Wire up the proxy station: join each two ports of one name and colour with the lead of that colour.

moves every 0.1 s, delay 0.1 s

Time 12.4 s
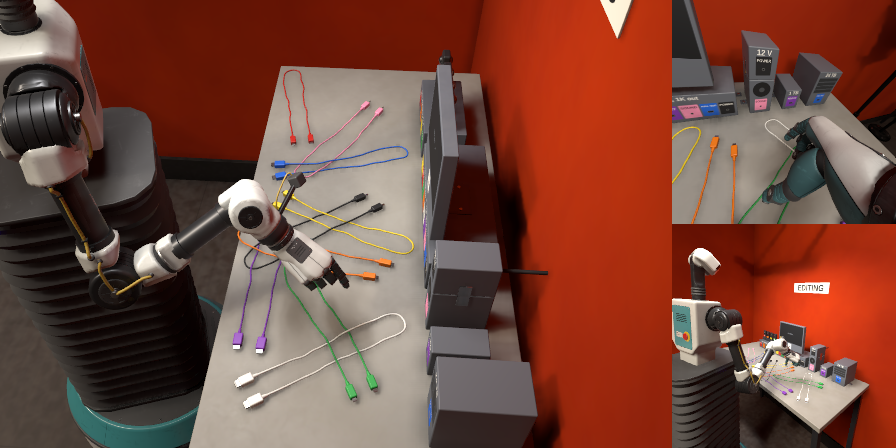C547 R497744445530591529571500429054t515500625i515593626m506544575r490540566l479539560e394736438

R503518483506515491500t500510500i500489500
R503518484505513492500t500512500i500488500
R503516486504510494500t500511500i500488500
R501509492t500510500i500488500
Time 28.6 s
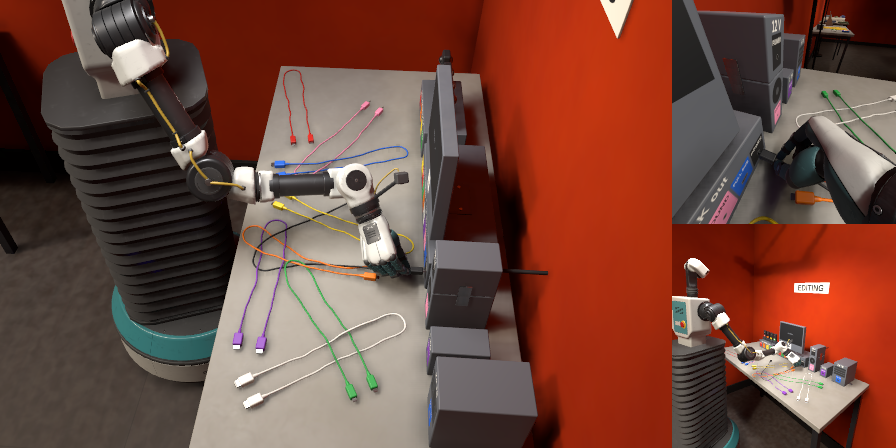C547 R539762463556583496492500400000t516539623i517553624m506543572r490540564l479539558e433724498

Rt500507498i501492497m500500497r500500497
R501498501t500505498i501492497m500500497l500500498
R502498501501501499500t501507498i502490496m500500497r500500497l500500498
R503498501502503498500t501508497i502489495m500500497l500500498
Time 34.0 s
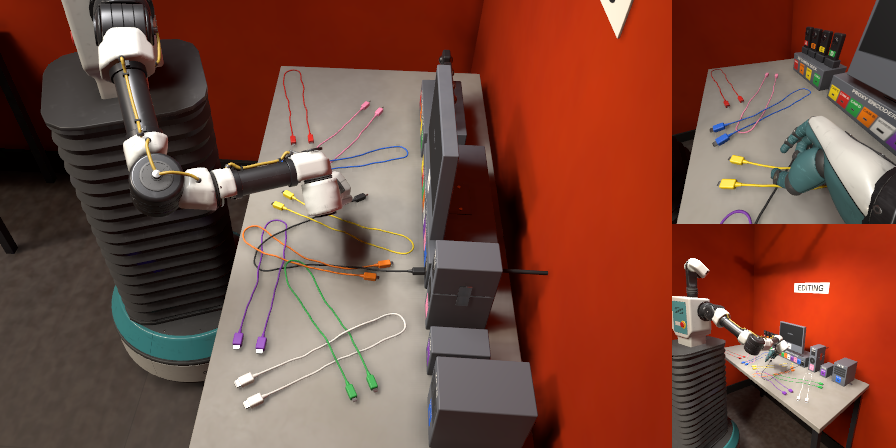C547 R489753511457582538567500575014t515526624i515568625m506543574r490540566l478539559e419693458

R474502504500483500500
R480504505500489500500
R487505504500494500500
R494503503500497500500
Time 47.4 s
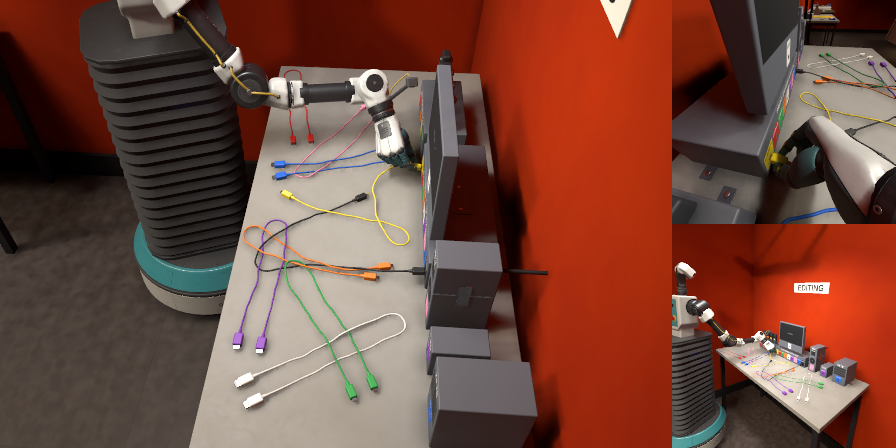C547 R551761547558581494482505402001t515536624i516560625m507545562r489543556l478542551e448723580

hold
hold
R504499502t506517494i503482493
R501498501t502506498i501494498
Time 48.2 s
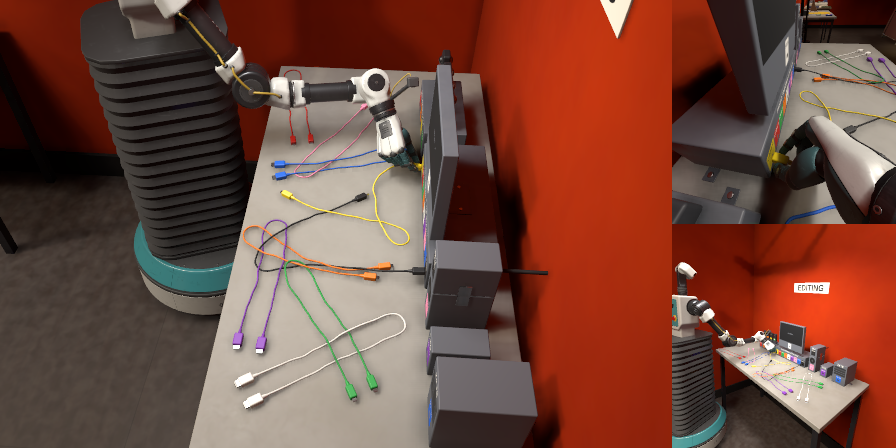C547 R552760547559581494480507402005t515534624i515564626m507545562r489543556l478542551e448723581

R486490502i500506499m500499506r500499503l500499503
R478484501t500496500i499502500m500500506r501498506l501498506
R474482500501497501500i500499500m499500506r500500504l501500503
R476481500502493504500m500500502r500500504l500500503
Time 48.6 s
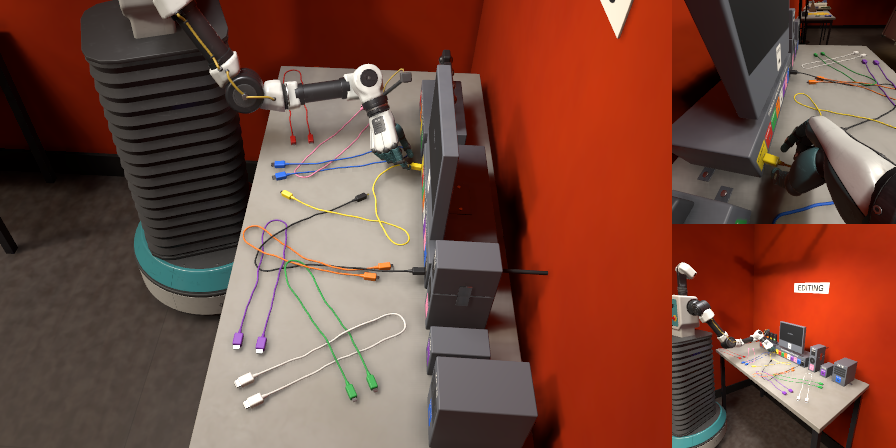C547 R546757548559580494480507402015t515526624i515569625m507544569r490541561l478540556e444725578

R483483500504487508500m500500502r500500502l500500502
R489486501505481511500m500500502r500500502
R491487503505476513500r500500502
R490487505504473514500m500500502l501500501
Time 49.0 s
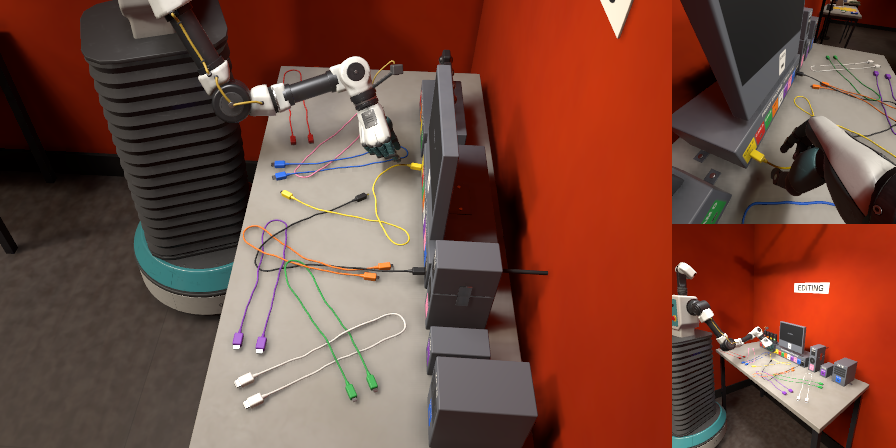C547 R539751548549587510500511401014t515526624i515568625m506543572r490541564l478540559e437726568

R489487507503472514500m500500502r500499501
R488490507502471514500r500499501l501499501
R487492506501471514500
R486494504501471514500
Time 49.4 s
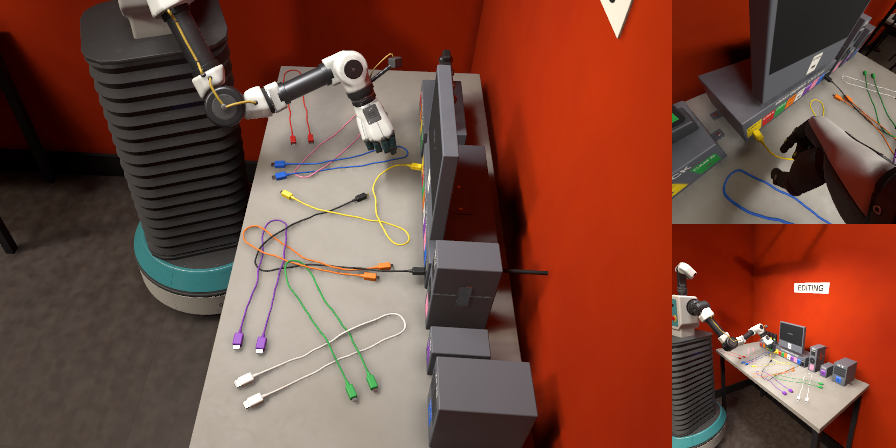C547 R534748551523593528535519408014t515526624i515568625m506543574r490540566l479539560e435721556

R485497501501471515500
R485499497500472515500
R485500491501472515500
R485502486502472515500
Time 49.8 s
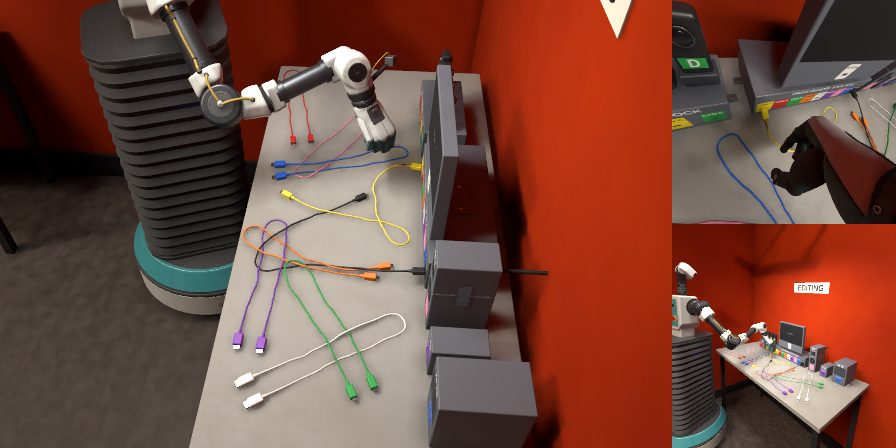C547 R527747551491594532564530429014t515526624i515568625m506543574r490540566l479539560e436714547

R484503479504473515500
R484503474507473514500
R484501470511474512500
R483500469514474509500
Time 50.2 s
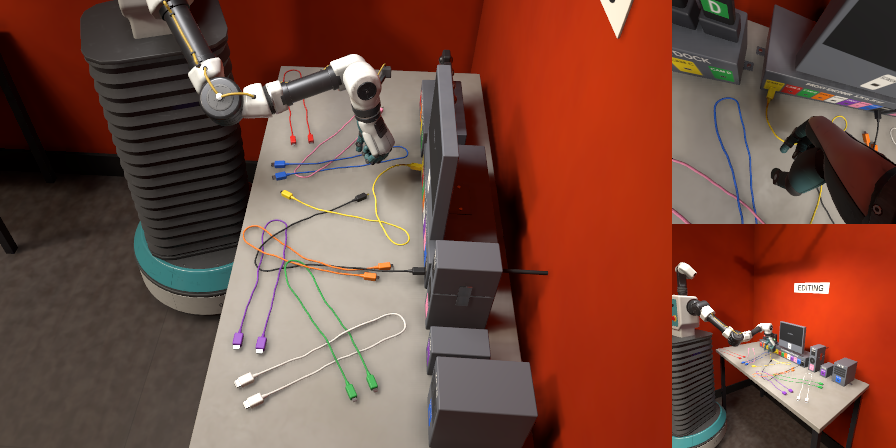C547 R520749542461587529578548460014t515526624i515568625m506543574r490540566l479539560e438706540

R482497472518476504500
R482494478521477500500
R480492485521477496500
R479492492521477493500
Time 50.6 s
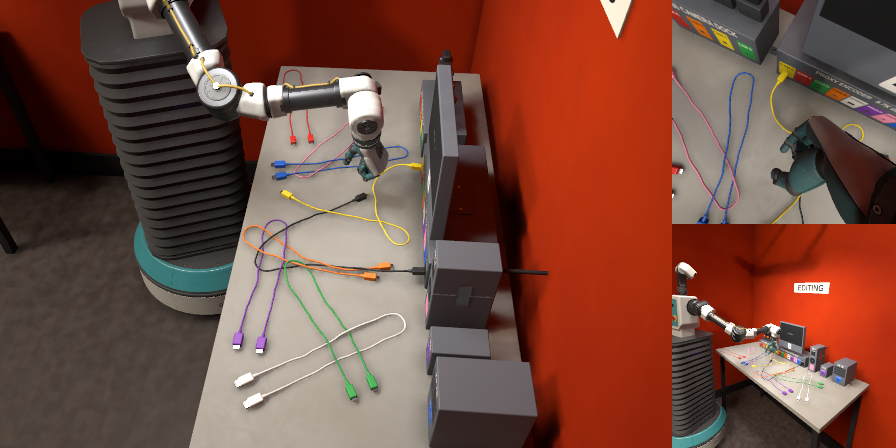C547 R512748531446577535582557501014t515526624i515568625m506543574r490540566l479539560e440696533

R476493494520477491500
R473496495519476490500
R470500493517475489500
R468505491515475488500
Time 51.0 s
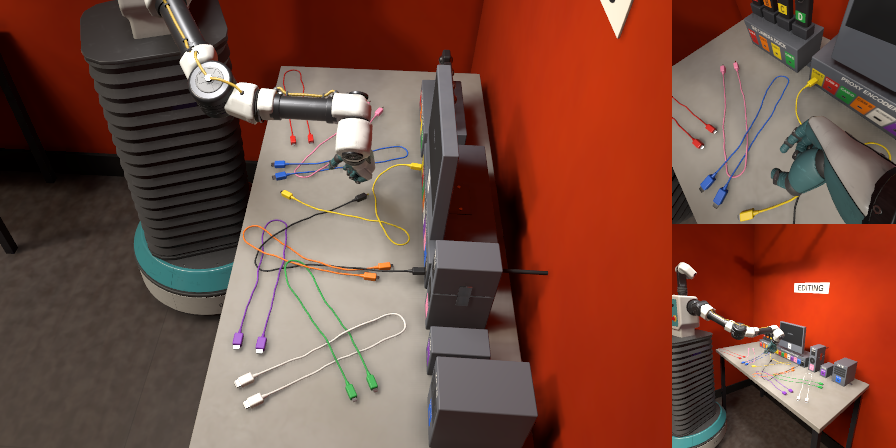C547 R503746528444574537581541542014t515526624i515568625m506543574r490540566l479539560e437689528

R466507489513477486500
R465509488512479486500
R468508488510481487500
R473507491509484488500
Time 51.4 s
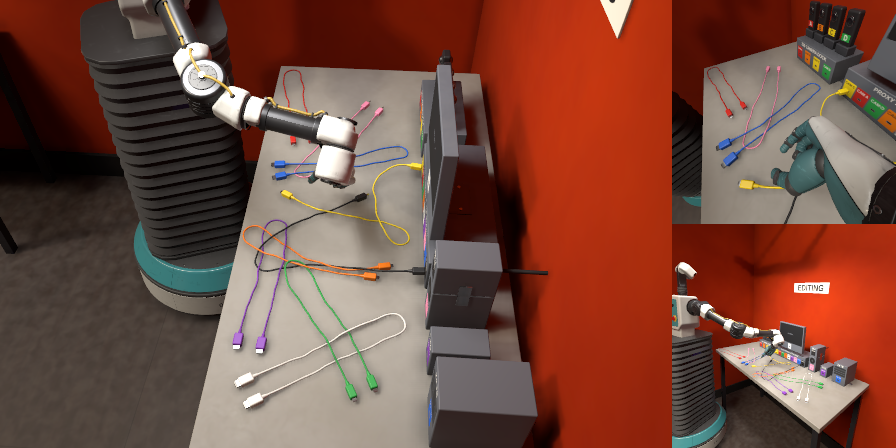C547 R490750523447578533568516571014t515526624i515568625m506543574r490540566l479539560e434686525

R479506493506488490500
R483505496504492492500
R487506500502495496500
R490506503
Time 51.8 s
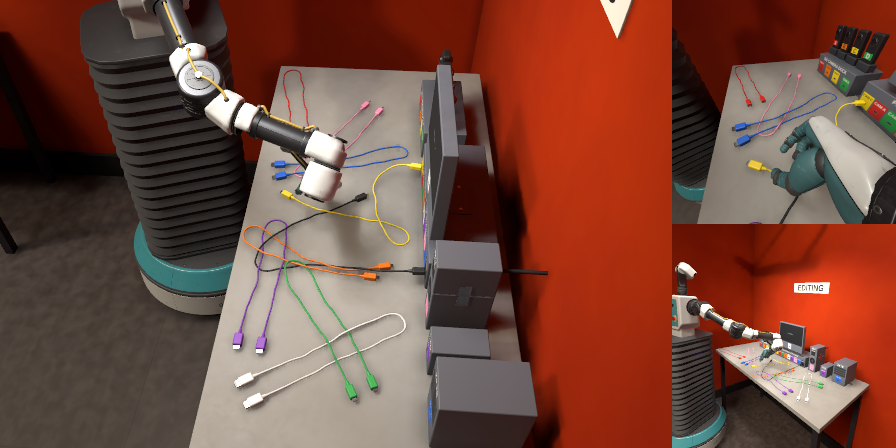C547 R482754520453582532558502582014t515526624i515568625m506543574r490540566l479539560e431686524

R494504505
hold
hold
hold
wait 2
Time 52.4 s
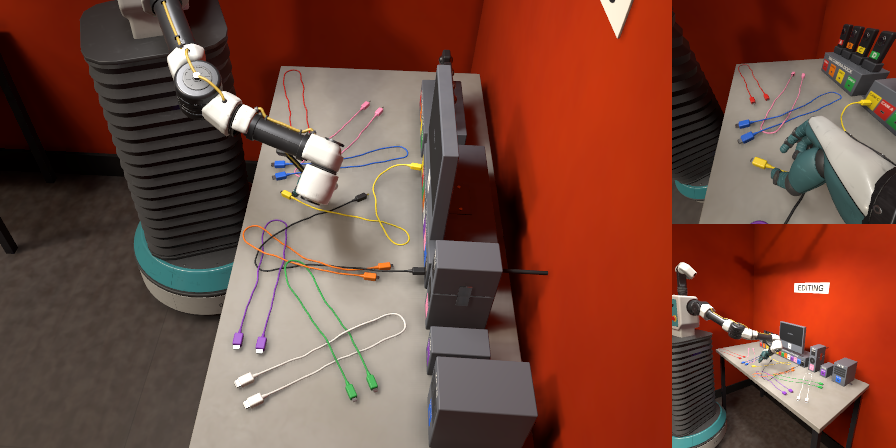C547 R480756521453582531557501582014t515526624i515568625m506543574r490540566l479539560e430686523

R499498503
hold
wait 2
R492504507500501499500t500499500
R485511513501502499500
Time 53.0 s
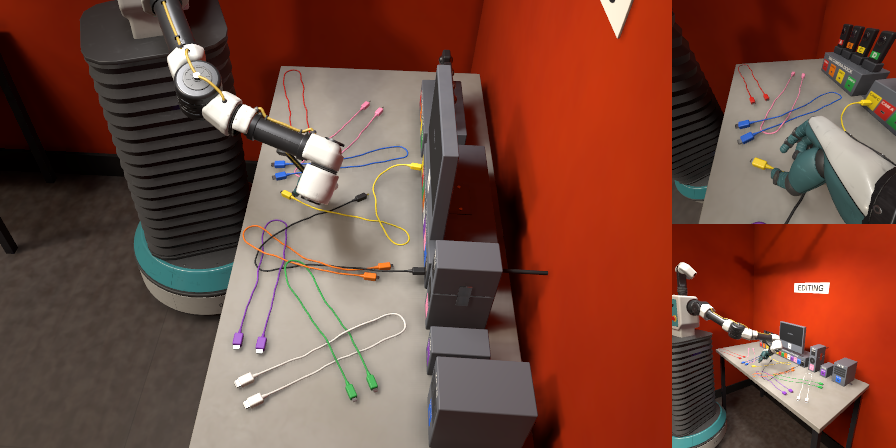C547 R481756521453582531557501582014t515526624i515568625m506543574r490540566l479539560e430686523

R480517515501502499500
R482518514500502498500
R488516510
R494511506
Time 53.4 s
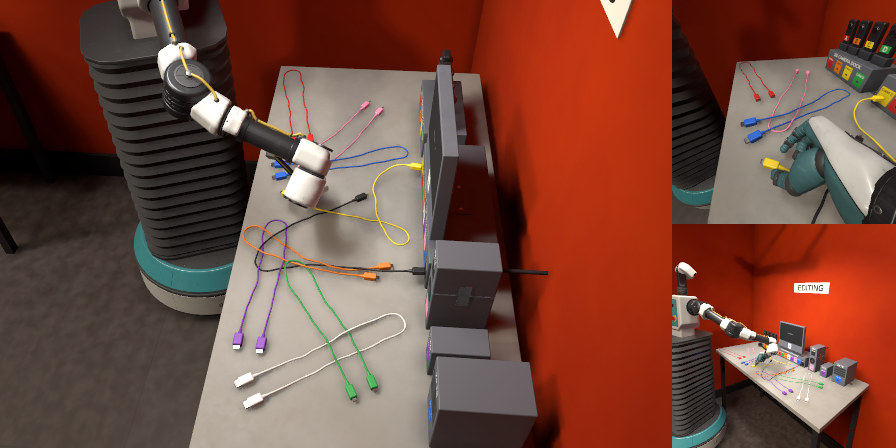C547 R474763526455583533559500581015t515525624i515568625m506543574r490540566l479539560e424683520

R498506504
hold
hold
hold
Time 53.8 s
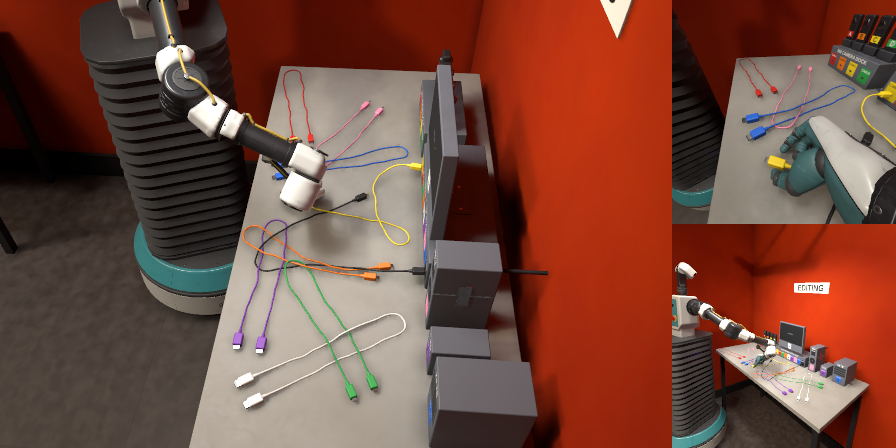C547 R473766527455583533559499581015t515525624i515568625m506543574r490540566l479539560e423685521

hold
hold
R499498500
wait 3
R499498500t500504500i500496500
R498499499
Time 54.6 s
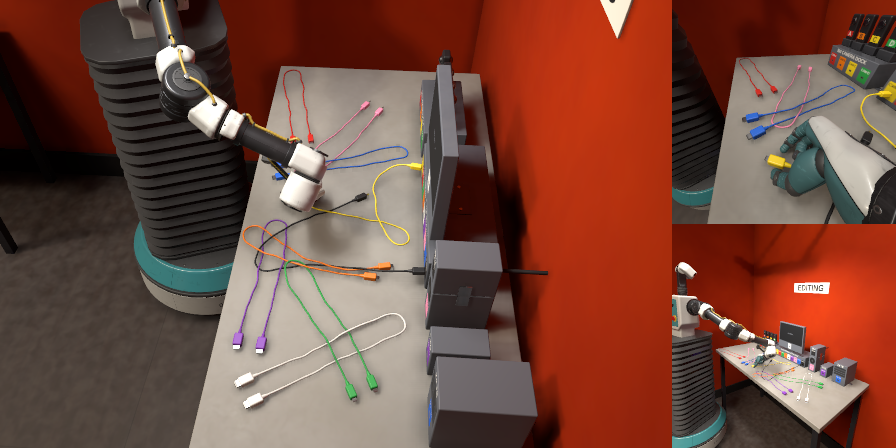C547 R473766527455583533559500581015t515526624i515568625m506543574r490540566l479539560e423685521

Rt500504500i500496500
Rt500504500i500495500
hold
Rt499504500i500495500
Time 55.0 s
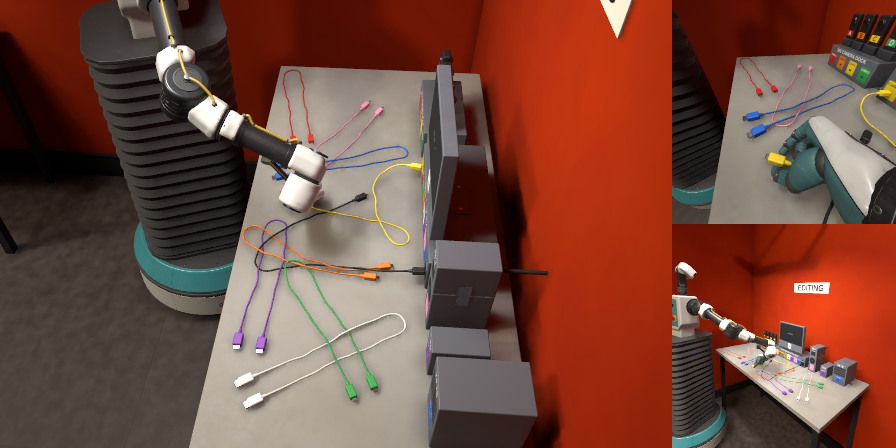C547 R473767526455583533559500581008t516530624i515562625m506543574r490540566l479539560e423686521

Rt499504500i500495500
R500497502t499504500i501495500
R501491503t499503499i500496499
R503483504500500501500t500509497i501491497m500500498r500500498l500501498
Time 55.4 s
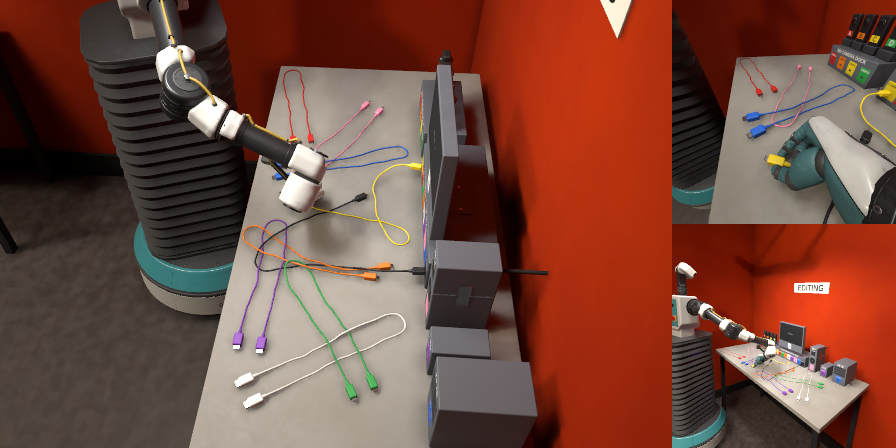C547 R473766526455583533559500581004t515532625i516559626m506543574r490540566l479539560e423686521

R508479509498501505500t501510497i502491496m500500497r500500497l501500497
R515479514496502509500t501508498i501493498m500500497r500500497l501500497
R523478520493504513500i501493498m500500497r500500497l501500497
R531475523490506515500m500500497r500500497
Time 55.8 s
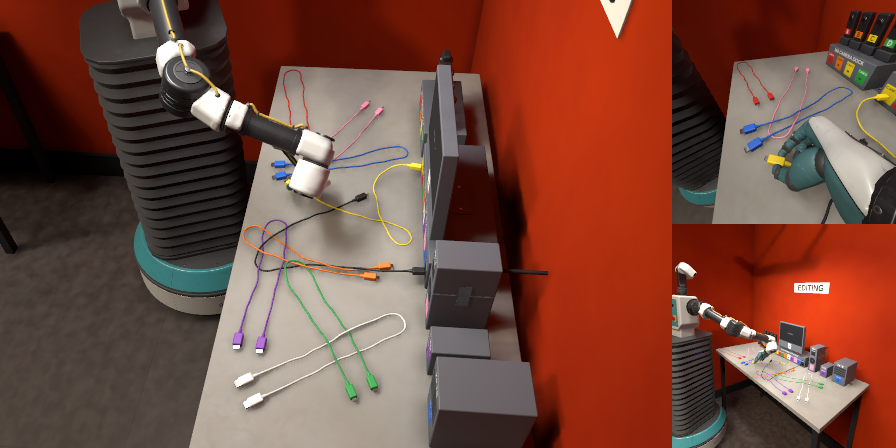C547 R477759530449580531560507580003t515533624i516558626m507544571r490540563l479539557e424681520

R536473523486510515500m500500497r500500497l500500498
R538473521483514514500m500500497r500500497l500500498
R536476519481517511500
R534479517481520509500m500500497r500501498l500501498
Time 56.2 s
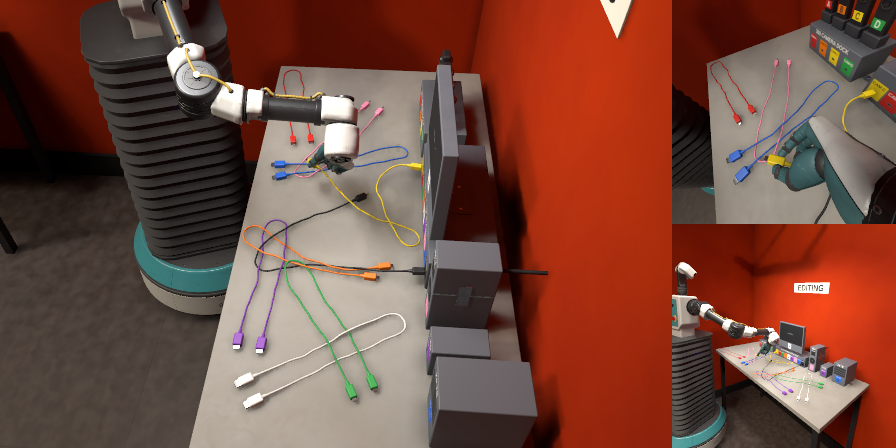C547 R492749538437574525567535566003t515532624i516558626m507544568r490540560l479539554e430686523

R532484515481522506500i501492497m500500497
R530489515482524504500
R527494515483525501500t502510497i502491497m500501498r500501499l500501499
R525498516484525499500t502512496i502489496
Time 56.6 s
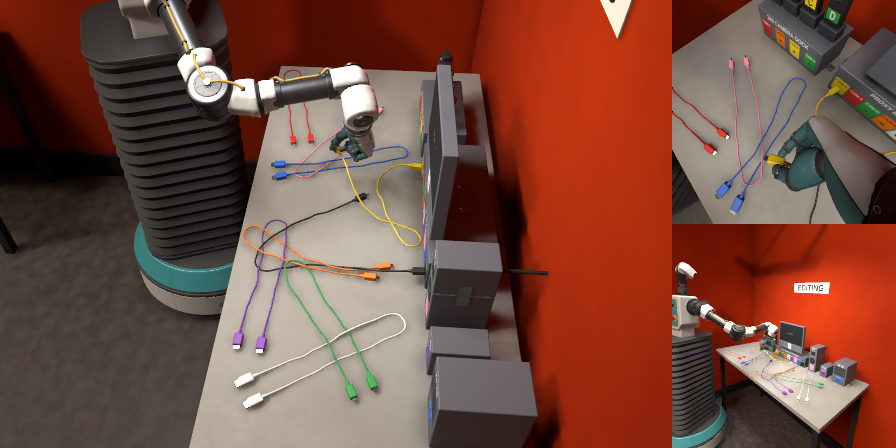C547 R505743544439575525578554531003t515532624i516558625m507544565r490541558l479540552e435692528

R523502518485526497500t502514495i502488495r499501499l500501499
R521505521486527495500t501515495i502486494m500500499r499501499l500501499
R518507524487527493500t502516495i503484494
R515507527488526491500i503484494r500501499
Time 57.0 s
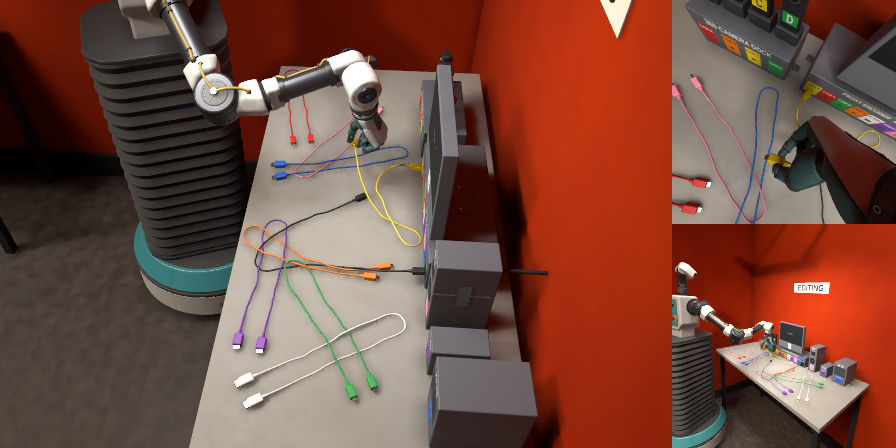C547 R515745551452583529585552489003t516533624i516558625m507545563r490542557l478542551e437700534

R513504530490526489500r500501499
R512501531492526488500
R511496530495527487500
R511493527496527486500t502514496i502485495
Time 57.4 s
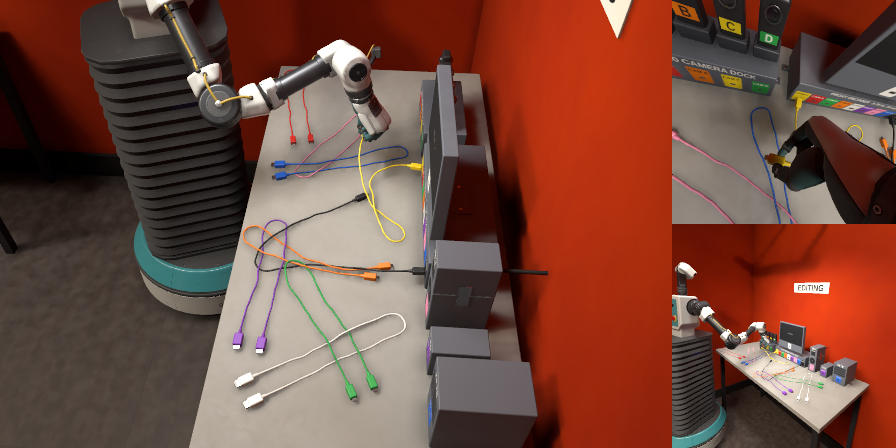C547 R522748563477592531580536453003t516534624i517558625m507545563r490543556l478542551e435713545

R510490522498527486500t501512496i501487495
R510490519499527487500t502514495i502485494
R510491515500528488500t501512496i502487495
R509494512500529489500t501514495i502486495
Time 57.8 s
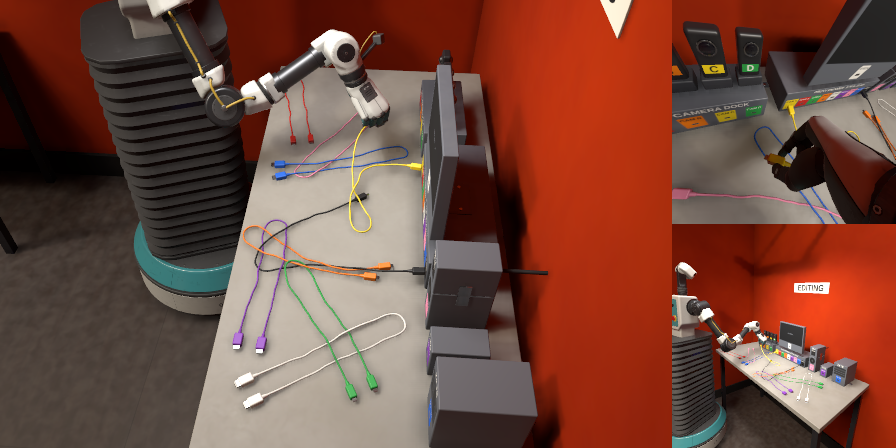C547 R527744572507594532562521424003t516533624i516558625m507545563r490543556l478542551e434724560

R509498510500529489500t501509497i501491497
R510503510499529489500t501508498i501493498
R511509510498528489500t501509498i501491497
R511514512497527489500t501511497i502489496
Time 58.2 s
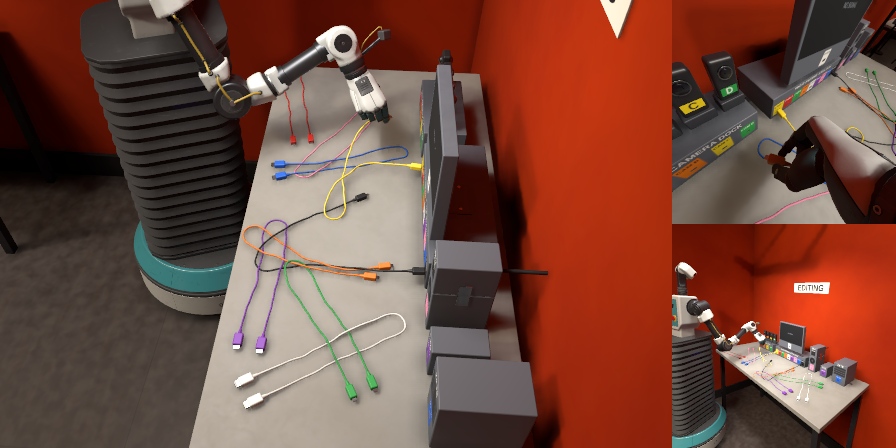C547 R533745575533591524529514405004t516533624i516558625m507545563r490543556l478542551e435730578

R510520515495524489500t501513496i502487495
R510524519494520490500t501508498i501492498
R510525521493515491500i501493498
R510521521493510492500t501507498i501493498
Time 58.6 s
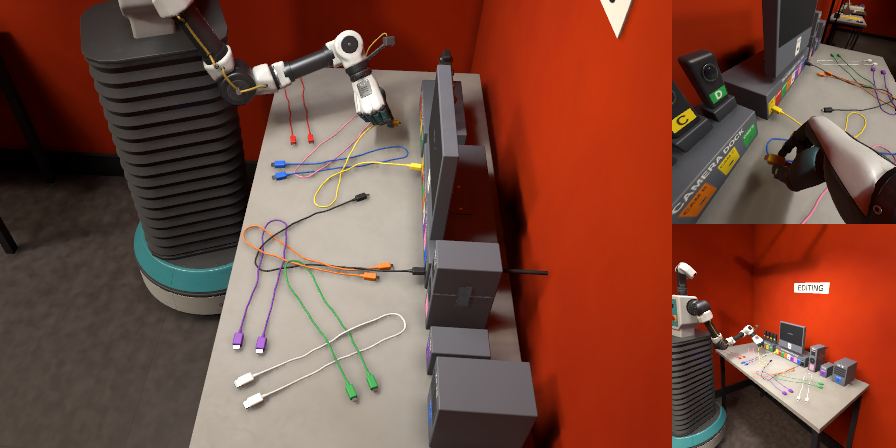C547 R538754581550586505499506400003t516533624i516558626m507545563r490543556l478542551e436731596

R514516516495505494500
R519511511m500500501
R519505505
R514501501i501492497
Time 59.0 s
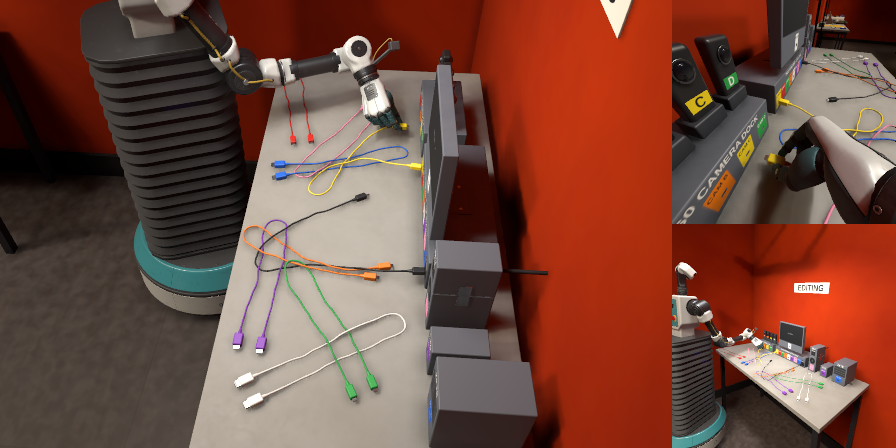C547 R545760587556583496493500400004t516533624i516559626m507545563r490543556l478542551e440729605

R507499499
hold
Ri501493498
Rr500500501
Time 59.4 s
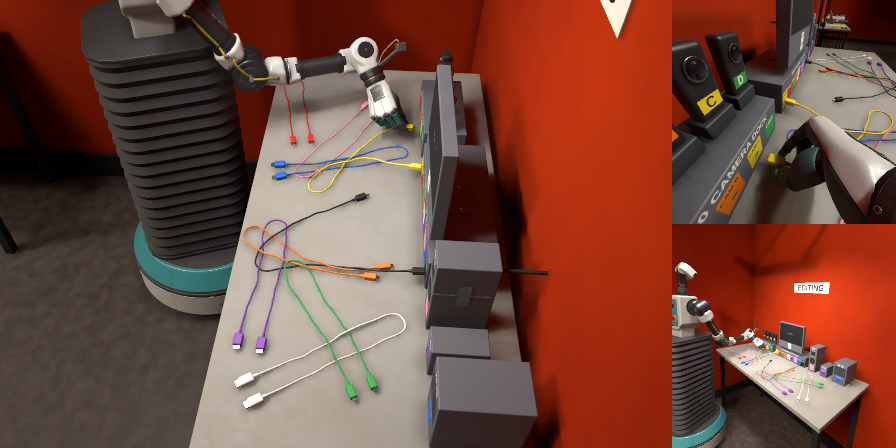C547 R548761586556583496493500400004t516533624i516558625m507545564r490543556l478542551e443727605

hold
R500498501500501500500i501492497
R502498501500502500500t501508498i501491497m500500499r500500499
R504497501500503500500
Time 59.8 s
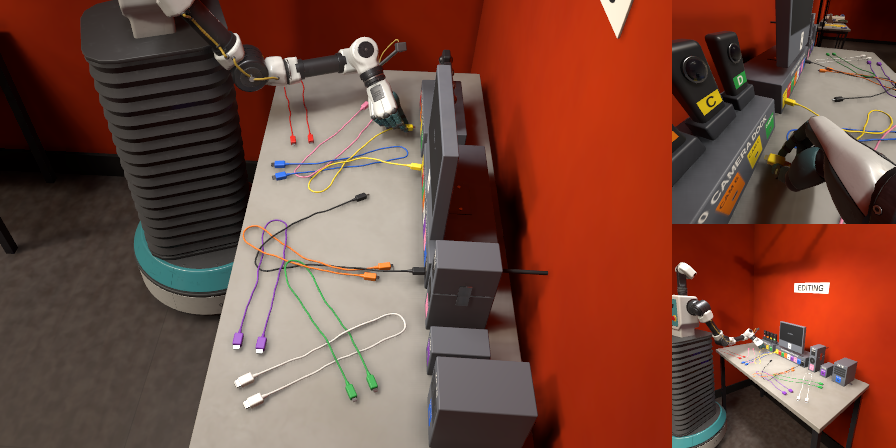C547 R549761586556583496492500400004t516533624i516558625m507545564r490543557l478542551e444727605

R505498501
R505497501
R504498500500501500500
R503498500
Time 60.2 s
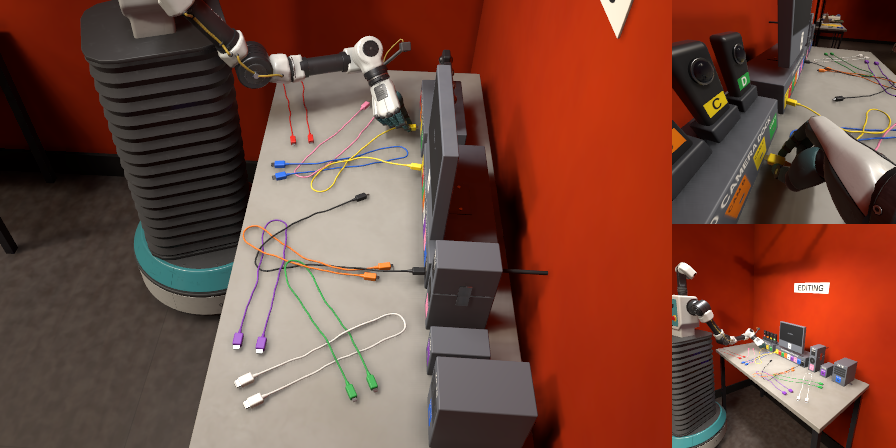C547 R551761586556583495490500401004t516533624i516558625m507545563r490543556l478542551e447725606

R502498500
R502498500
R503498500
hold
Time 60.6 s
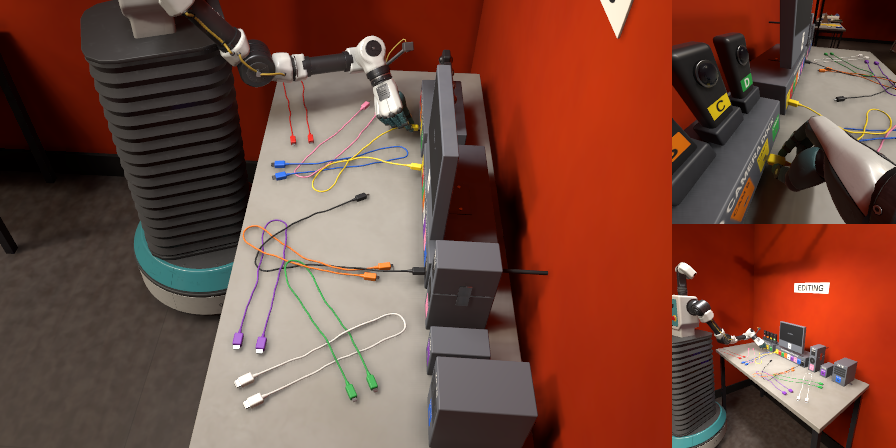C547 R552761586556583494489500401004t516533624i516558625m507545563r490543556l478542551e448724606

Rt502509497r500501500
Rt502511497i502489496
Rt502513496i502487495
Rt503515495i503485494
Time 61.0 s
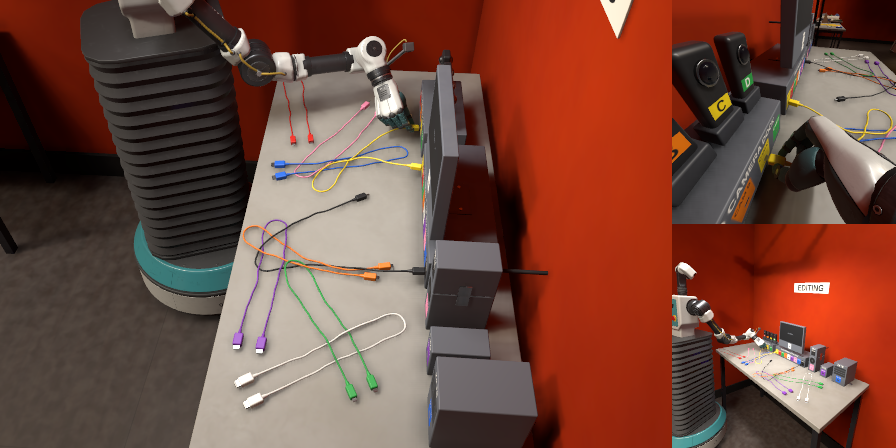C547 R552761586555583494489500401003t515533624i516558625m507545563r490543556l478542551e449723606

R501497501t503519493i503481492
R501497501500500499500t504522492i504478491
R502497501501501499500
R503498501501502499500i504478490
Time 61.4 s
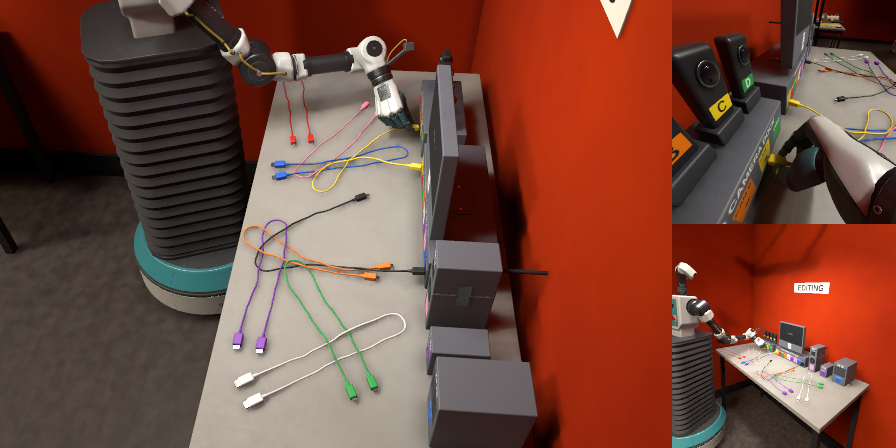C547 R553761586556583494489500401002t515534624i516558625m507545563r490543556l478542551e449723606

R503498501501502498500
R503498501
hold
hold
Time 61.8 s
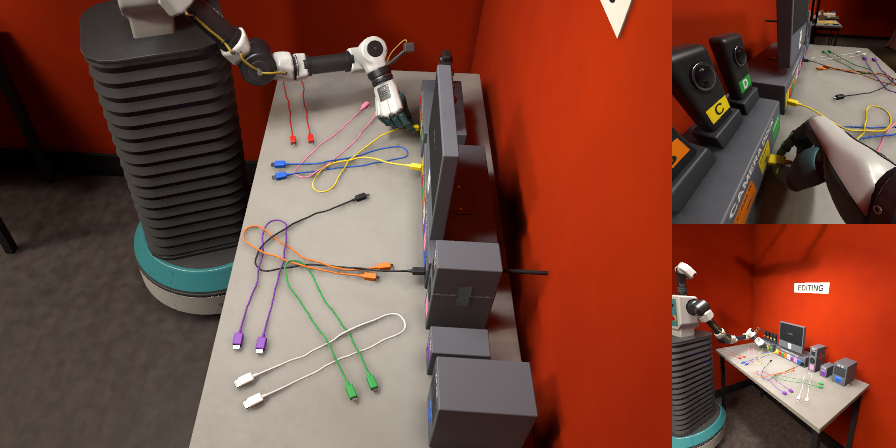C547 R553761586557582494486502401002t515534624i519558625m507545563r490543556l478542551e449723606

Rt506521492
hold
R504498503501500499500
R505498505501501499500t507521492i501477490
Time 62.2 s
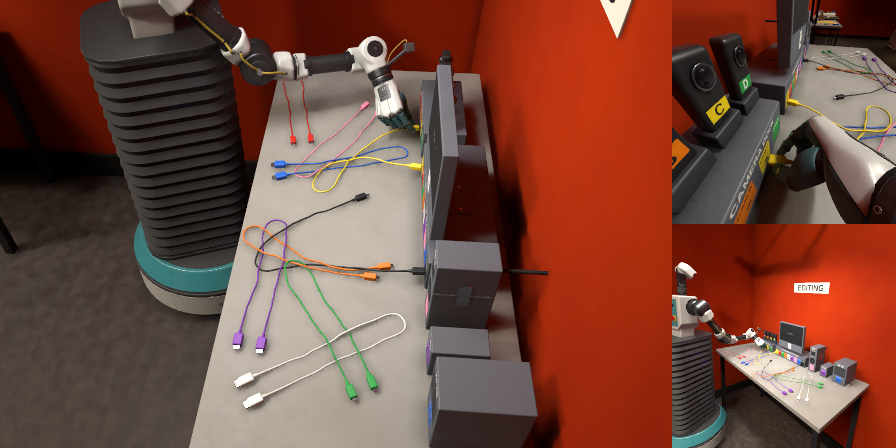C547 R553761586557582494486502401002t514535624i519558625m507545563r490543556l478542551e450723606

R507498506502502498500
R507498506502503498500
R507498505502503497500t510520493i500476489
R508498505503503497500
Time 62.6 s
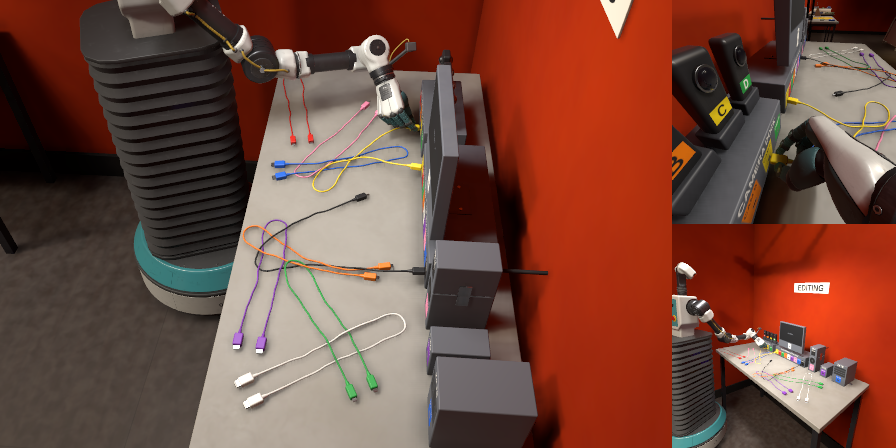C547 R554761587558581493482504402001t513536623i520559626m507545563r490543556l478542551e451721607

R507499504
Rt506520492i505477490
R505499503
hold
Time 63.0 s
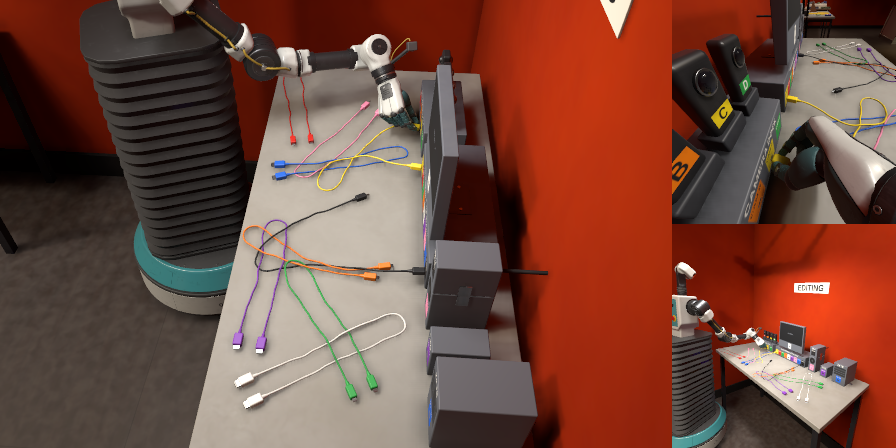C547 R555760587559581493480506402001t517535624i515559625m507545563r490543556l478542551e452720608

hold
R505499502501500499500
R506499501
hold
R506499501
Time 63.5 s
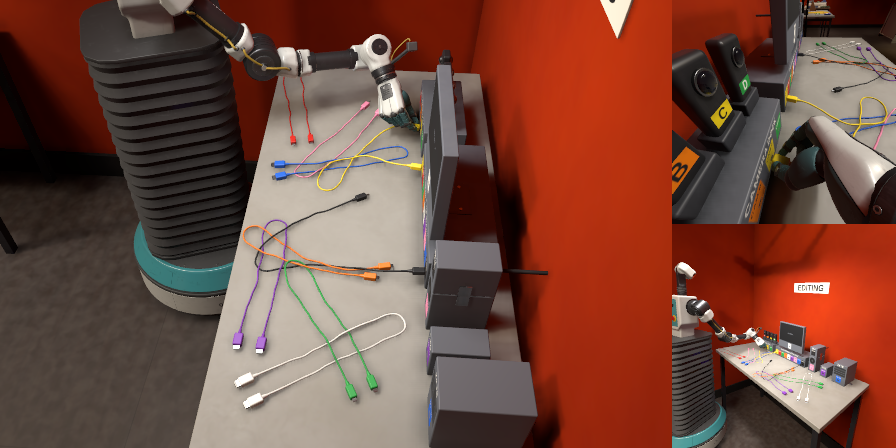C547 R555761587559581493480507402001t517536624i515559625m507545563r490543556l478542551e453720608

hold
Rt505519492
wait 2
R506500500
R506500500501500499500
R507500500501501498500
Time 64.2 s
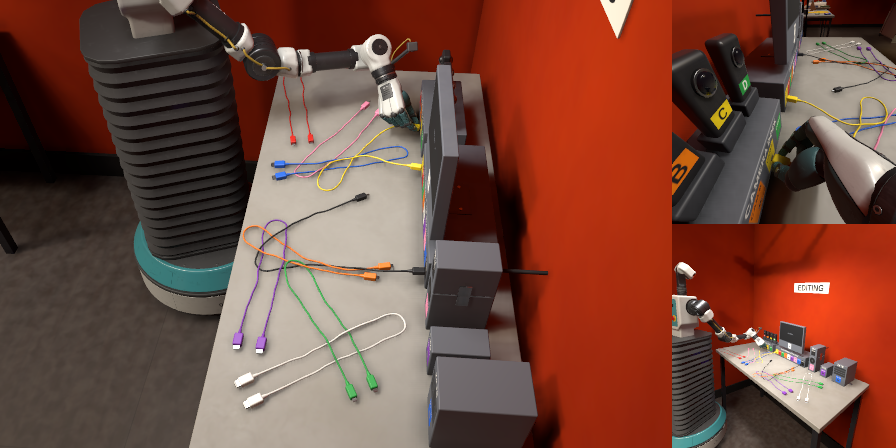C547 R555761587559580493480507402002t517535623i516559625m507545563r490543556l478542551e453720607

R509499500502502498500
hold
hold
R505499501500500499500
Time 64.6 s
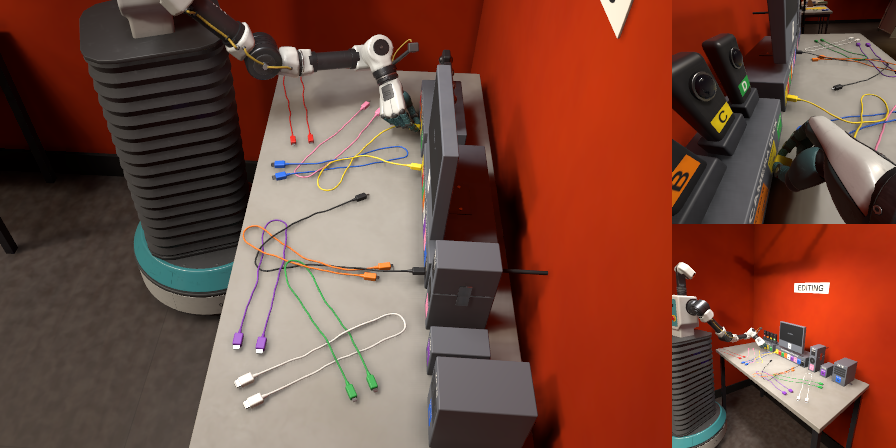C547 R556761587560580494478509403002t516535623i516559625m507545563r490543556l478542551e454719607

hold
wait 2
R505499500501500499500
hold
hold
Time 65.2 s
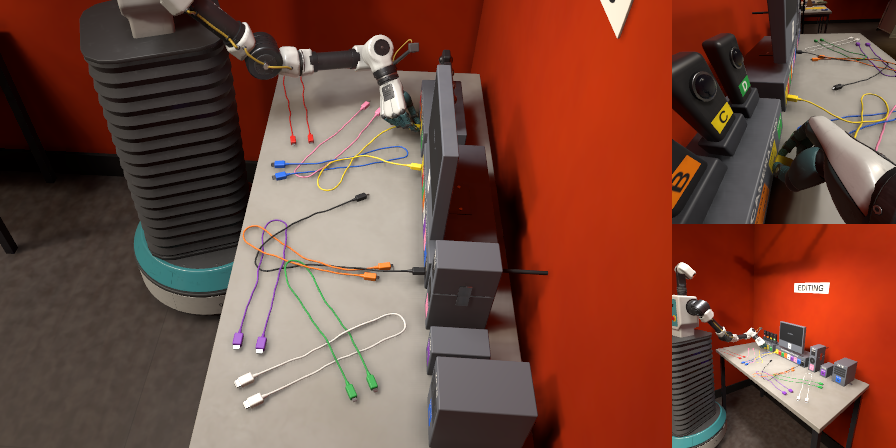C547 R556761587560580494477509403002t517535623i516559625m507545563r490543556l478542551e454719607

R505499500500500499500
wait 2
R501499501498497500500t503510497i502488496
R498498502497494502500t501500500i500499500
R498498503496492503500t500498500i500502500
